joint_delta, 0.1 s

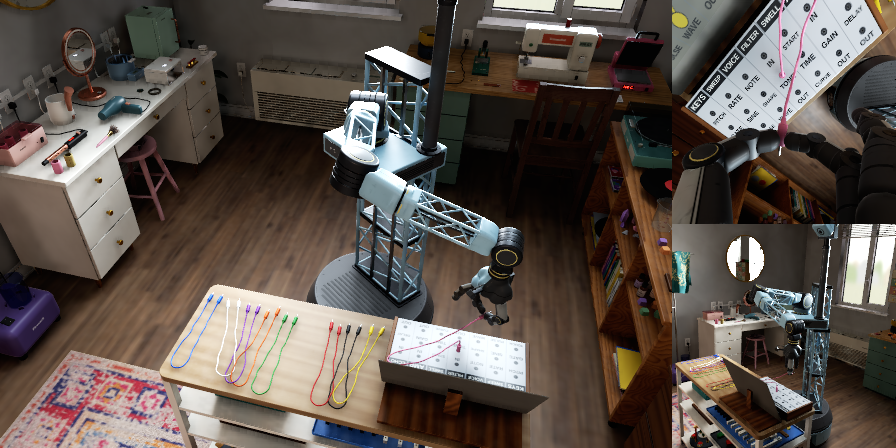R joints -41 80 73 87 102 -77 44, 195 729 183, 2 -6 -100, -16 -99 6, 4, tips 0 -17 159, 30 95 176, 0 10 159, -30 97 176. Torso joints 612. Base. Camera 1189 1318 1410, -46 -62 -63, -80 60 0

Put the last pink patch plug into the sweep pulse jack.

R449517500439498497559496t500520485i500499500m500473480r500500500 B500500500
